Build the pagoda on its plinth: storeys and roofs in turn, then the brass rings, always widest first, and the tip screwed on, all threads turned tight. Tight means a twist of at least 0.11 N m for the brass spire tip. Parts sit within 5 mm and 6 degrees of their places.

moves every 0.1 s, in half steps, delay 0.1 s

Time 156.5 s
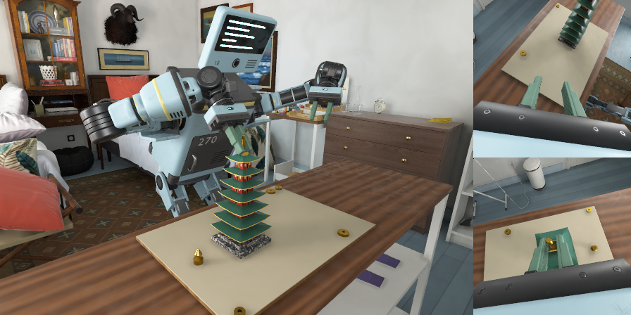C517 R509552433546574451427500431016e411539449 L572544507470574440411500545037e599523614

hold
R500502500
hold
hold
hold
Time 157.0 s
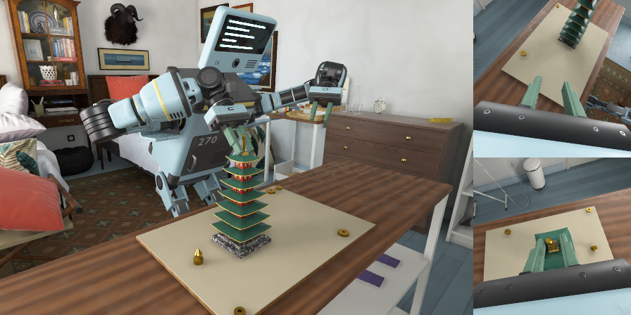C517 R509552433546574451427500431027e411539449 L572544507470574440411500545037e599523614

R487486513
R473470527
R465458542500498500500e478476508
R468462552500492500523
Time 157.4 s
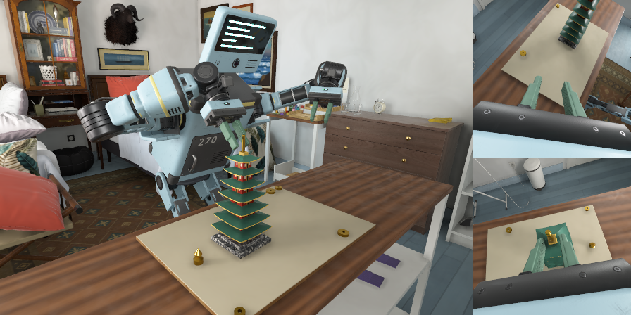C517 R504547438547574452428500431027e408536450 L572544507470574440411500545037e599523614

R492492566500478500500
R518528578501464502500
R534550581501456502500
R539556582500454500500
